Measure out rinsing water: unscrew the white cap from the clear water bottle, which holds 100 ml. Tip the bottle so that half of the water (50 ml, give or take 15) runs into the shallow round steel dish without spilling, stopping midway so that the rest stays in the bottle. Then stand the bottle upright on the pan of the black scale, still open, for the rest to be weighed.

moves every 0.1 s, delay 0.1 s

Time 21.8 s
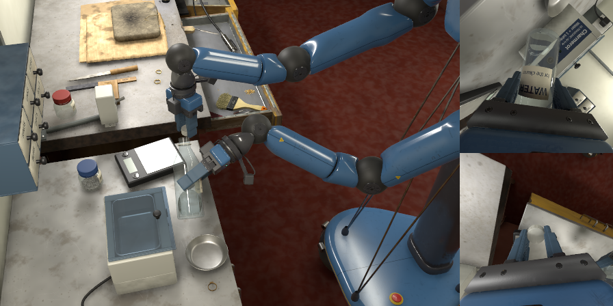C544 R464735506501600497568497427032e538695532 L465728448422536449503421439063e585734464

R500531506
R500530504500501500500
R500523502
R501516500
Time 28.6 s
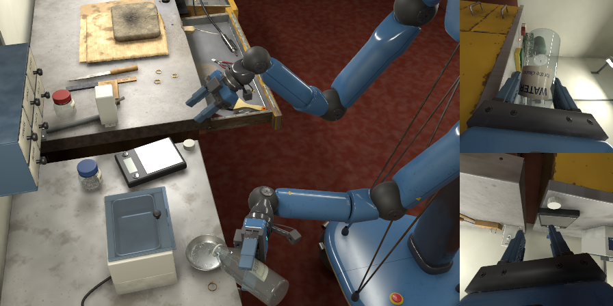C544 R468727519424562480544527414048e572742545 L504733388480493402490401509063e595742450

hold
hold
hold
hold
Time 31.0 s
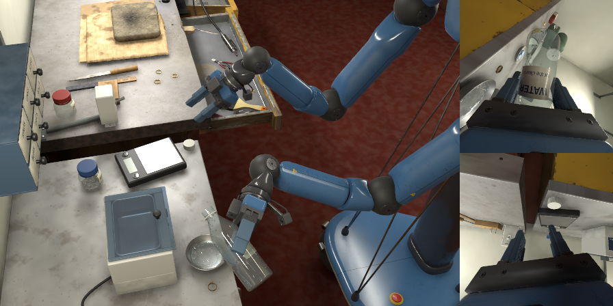C544 R468727519424562480544527414048e572742545 L495727400465521409524408469063e592740452

L476491537518512512500
L476491539518512511500
L475492540518512510500
L475492542518513509500
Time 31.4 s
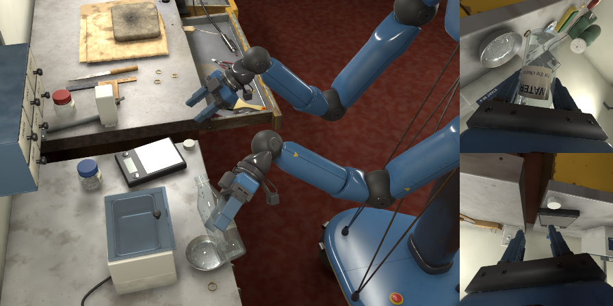C544 R468727519424562480544527414048e572742545 L484723416445536425532425442063e589738456

L475493543518513508500
L474494544519513507500
L474495545519514506500
L474495547519514505500
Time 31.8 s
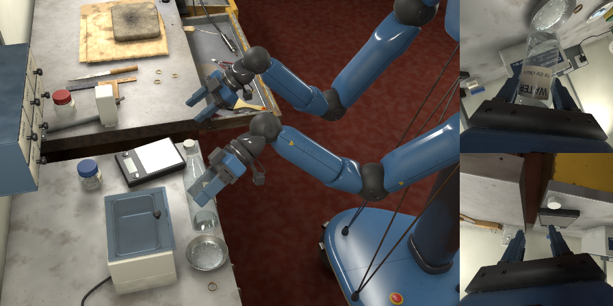C544 R468727519424562480544527414048e572742545 L472721435427546449526449418063e585734458

L474496549519515504500
L473497551519515503500
L473498552518515502500
L474499552516515500500
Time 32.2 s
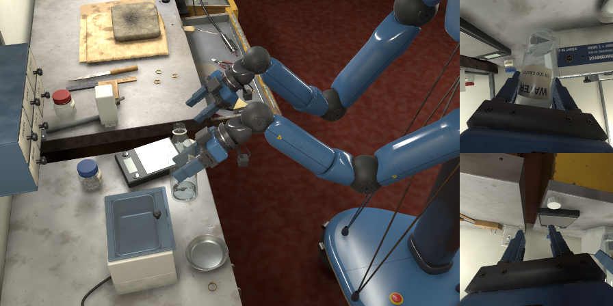C544 R468727519424562480544527414048e572742545 L460719457417552480508477403063e579729460

L475500551514515499500
L475501550512515499500
L476502548510514499500
L479504542505510499500
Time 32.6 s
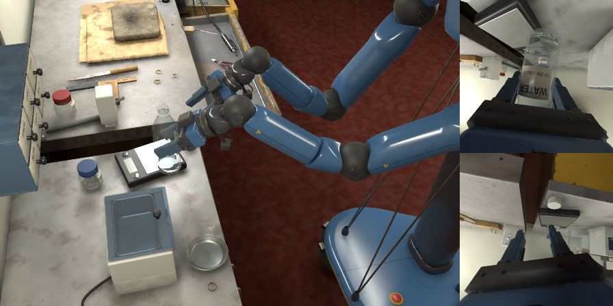C544 R468727519424562481544527414048e572742545 L449719480416553510486497401063e572720463

L483507534
L487511525500501500500
L491513517
L496512507
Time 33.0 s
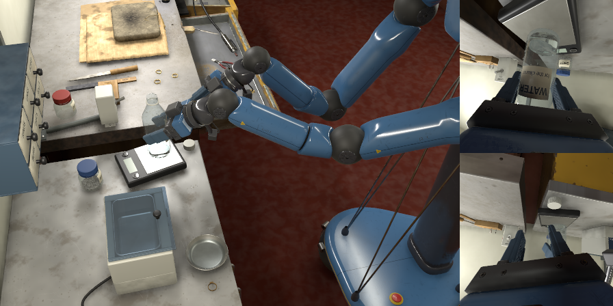C544 R468727519424562480544527414048e572742545 L441723494417554517480500402063e567710468

L499508501
L501505499
hold
hold
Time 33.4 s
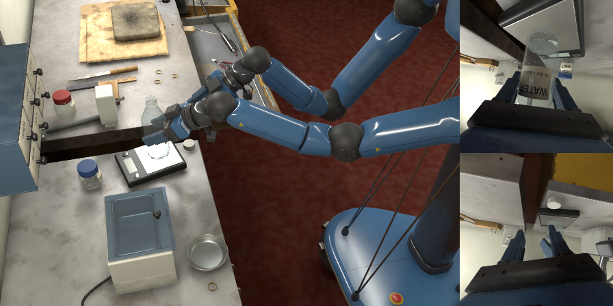C544 R468727519424562480544527414048e572742545 L441725495417553517480500402063e566709469

hold
hold
hold
L500503500500500500500
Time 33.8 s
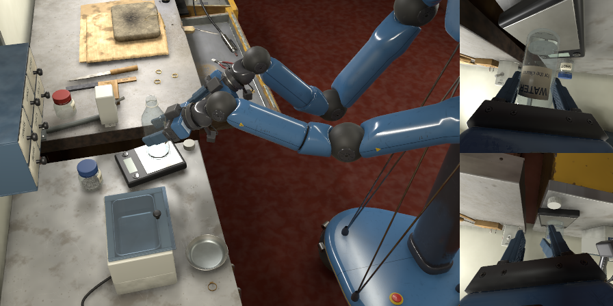C544 R468727519424562480544527414048e572742545 L441725495417553517480500402063e566709469

hold
hold
hold
hold
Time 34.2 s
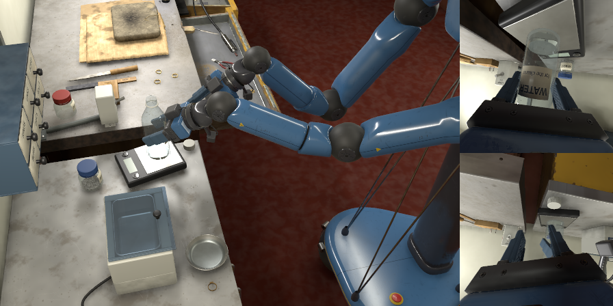C544 R468727519424562480544527414048e572742545 L441725495417553517480500402063e566709469

hold
hold
L500503499500500500531
hold
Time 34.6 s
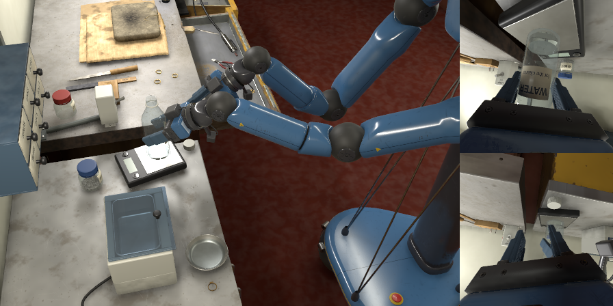C544 R468727519424562480544527414048e572742545 L441725495417553517480500402063e566709469

hold
hold
L500503500
L500500500
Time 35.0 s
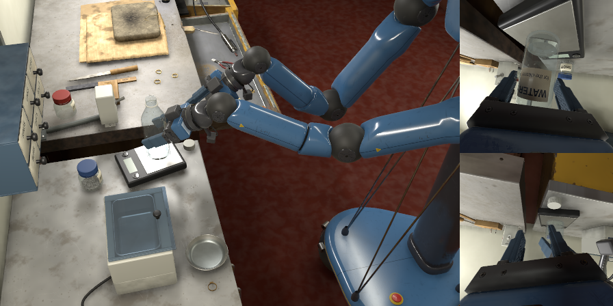C544 R468727519424562480544527414048e572742545 L441726495417553517480500402083e567710469

hold
hold
L503497499
L507495498
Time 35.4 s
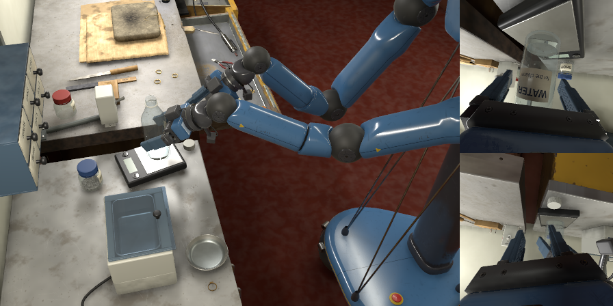C544 R468727519424562480544527414048e572742545 L441726495417553517480500402094e567710469

L515490497
L525484495
L532479493
L534478492
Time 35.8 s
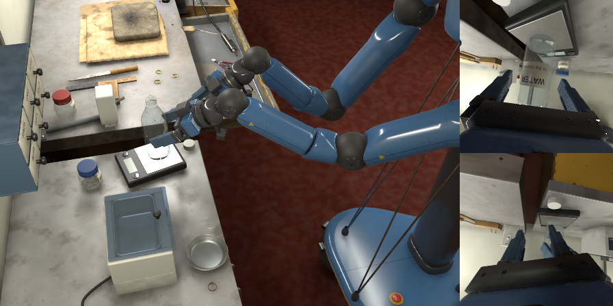C544 R468727519424562480544527414048e572742545 L449721493417553517480500402094e570716468

L532479493
L529481494
L523485495
L515491497
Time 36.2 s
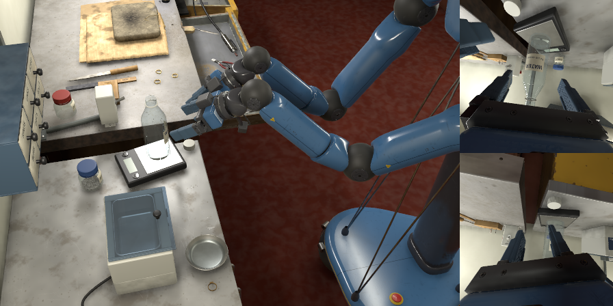C544 R468727519424562480544527414048e572742545 L463712490417553517480500402094e577724467

L508495499
hold
hold
hold
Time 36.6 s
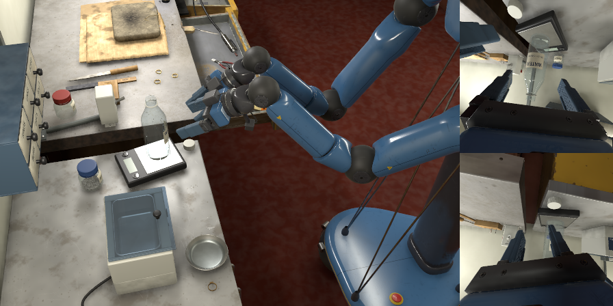C544 R468727519424562480544527414048e572742545 L466710490417553517480500402094e578726466

hold
hold
hold
hold
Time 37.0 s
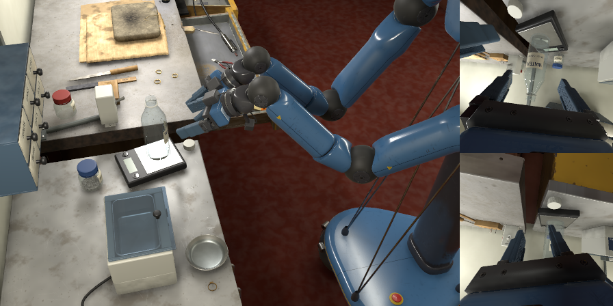C544 R468727519424562480544527414048e572742545 L466710490417553517480500402094e578726466

hold
hold
hold
hold
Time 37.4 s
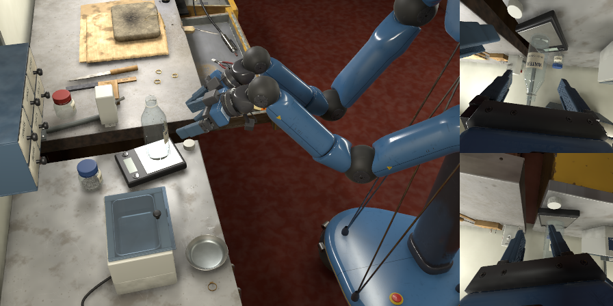C544 R468727519424562480544527414048e572742545 L466710490417553517480500402094e578726466

hold
hold
hold
hold
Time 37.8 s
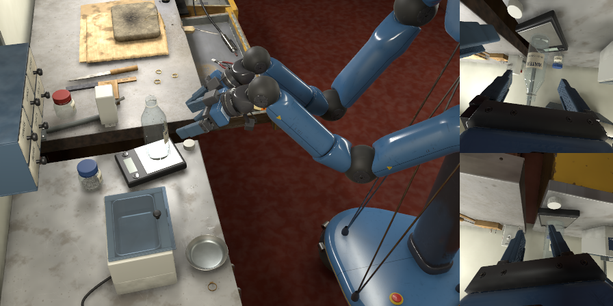C544 R468727519424562480544527414048e572742545 L466710490417553517480500402094e578726466

done
